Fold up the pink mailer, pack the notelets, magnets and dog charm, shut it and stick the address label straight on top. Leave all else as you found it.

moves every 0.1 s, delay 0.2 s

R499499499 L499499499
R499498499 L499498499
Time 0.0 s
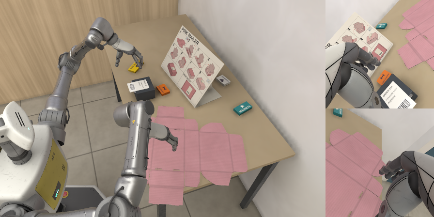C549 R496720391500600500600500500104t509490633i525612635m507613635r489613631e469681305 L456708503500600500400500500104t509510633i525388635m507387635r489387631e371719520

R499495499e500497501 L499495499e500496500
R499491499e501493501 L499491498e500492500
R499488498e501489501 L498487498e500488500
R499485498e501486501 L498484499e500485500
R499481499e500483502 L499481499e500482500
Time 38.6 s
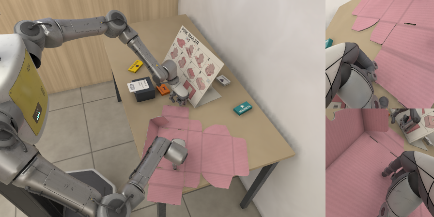C549 R515768406501600501515499599073t509489633i516611634m507547580r489543572e460698314 L522767487490599507419488557010t515480622i522455569m507453580r489457572e442659519

L499501498
hold
hold
hold
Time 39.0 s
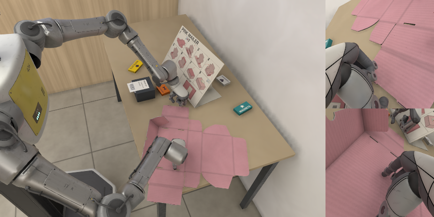C549 R515768406501600501515499599073t509489633i516611634m507547580r489543572e460698314 L522767487490599507419488557010t515480622i522455569m507453580r489457572e442659519

Le499505500
Le493514503
Le487523505
Rt502516504 Le485527504
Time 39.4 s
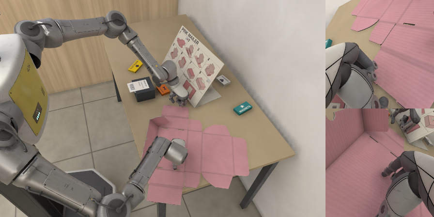C549 R515768406501600501515499599073t509490633i516611634m507547580r489543572e460698314 L522767486490599507419488557010t515480622i522455569m507453580r489457572e441660519

Le485528502
Le486528500
Le487529497
L501500499e487528495
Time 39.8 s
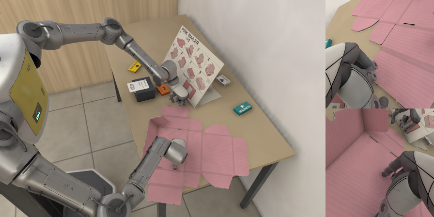C549 R515768406502600501515499599073t509490633i516611634m507547580r489543572e460697314 L522767487490599507419488557010t515480622i522455569m507453580r489457572e435670521

Le488529492
Le489530489
Le490528488
hold
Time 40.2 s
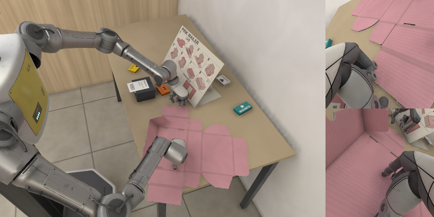C549 R515768406501600501515499599073t509490633i516611634m507547580r489543572e460698314 L522767487490599507419488557010t515480622i522455569m507453580r489457572e429682520

Le499507495
hold
hold
Rt502515503 L500501500
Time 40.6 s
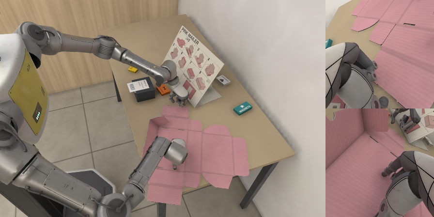C549 R515768406501600501515499599073t509490633i516611634m507547580r489543572e460697314 L522767487490599507419488557010t515480622i522455569m507453580r489457572e425690516

R494518498 L498501501 B501501499
R492518500498497502500 L494500503500499500500 B502503495
R490518503498496502500 L490500506500498500500 B504505489
R488518506499496502500 L486501509500497501500 B506508485
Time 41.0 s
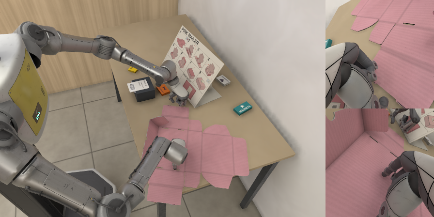C549 R515768406502600501515499599073t509489633i516611634m507547580r489543572e460697314 L522767487490599507419488557010t515480622i522455569m507453580r489457572e425690517

R487518507499496502500i505486504 L484501510500496501500 B507509483
R487518507499495502500 L483501510499496500500 B507509482
R487518506498495502500 L484500509500497500500 B507509483
R488518505498496502500t502516504 L486500507500498500500 B506508485
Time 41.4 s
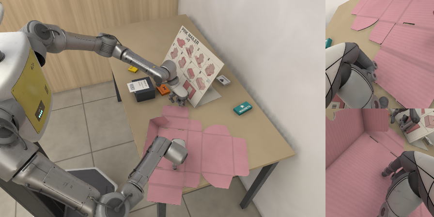C549 R515768406502600501515499599073t509489633i516611634m507547580r489543572e459698315 L522767487490599507418488557010t515480622i522455569m507453580r489457572e426691522

R490518503499497502500t502515504 L490501505500498500500 B505505489
R492518501 L495500502 B503502495
hold
hold
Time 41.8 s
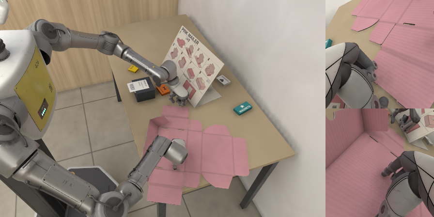C549 R515768406501600501516499599073t509490633i517611635m507547580r489543572e458698316 L522767487490599507419488557010t515480622i522455569m507453580r489457572e428691527

L504504499498501500500
L509510499495502501500
R495518497 L511512498494502501500
Ri503487503 L509510498495502501500
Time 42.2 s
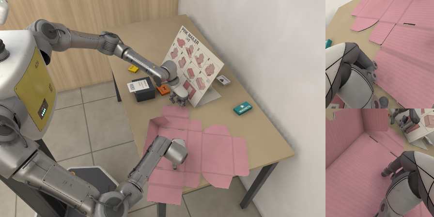C549 R515768406501600501516499599072t509490633i517611635m507547580r489543572e458698316 L523769486490599504420490559010t515480622i522455569m507453580r489457572e430691526

L506506496497502500500
L502503494499501500500
Rt502515503 L500503493
L499503493
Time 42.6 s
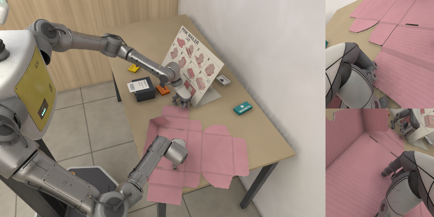C549 R515768406501600501515499599073t509490633i517611635m507547580r489543572e458698316 L526771485489599499421492561011t515481622i522455569m507453580r489457572e433692523

L499503494
hold
hold
L500500497496500501500
L500496496492499501500
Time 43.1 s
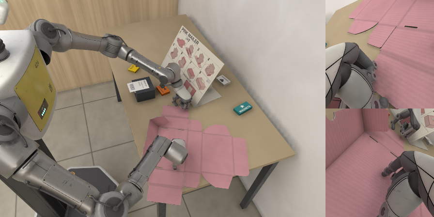C549 R515768406501600501515499599073t509489633i517611634m507547580r489543572e458698316 L526771484489599499421492561011t515481622i522455569m507453580r489457572e433692522

Rt502516504 L501494496490499501500
L500493496490500501500
Ri503487503 L500492496490500501500
R495517497 L500491495491499501500
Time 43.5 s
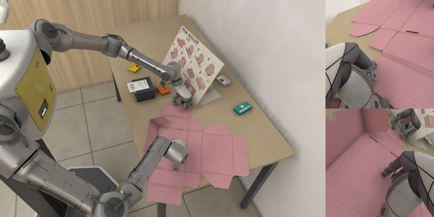C549 R515768406501600501515499599073t509489633i517611635m507547580r489543572e458698316 L526770483488599490421496562013t514482623i522455569m507453580r489457572e433691523

L500490494493499501500
L499490493495499501500
L499490492
L499490490
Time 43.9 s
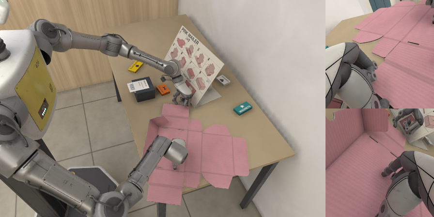C549 R515768406501600501515499599073t509489633i517611635m507547580r489543572e458698316 L526765482487596477421504562013t514483623i522455569m507453580r489457572e433691523

L499489489
Rt502516504 L498489487
L498490486
L498492486
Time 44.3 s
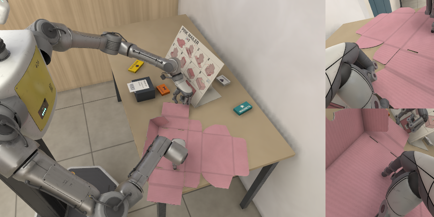C549 R515768406501600501515499599073t509490633i517611634m507547580r489543572e458698316 L526761480487596476421504562013t514483623i522455569m507453580r489457572e432690525

Rt502516504i503487503
L499501493
hold
Rt502516503
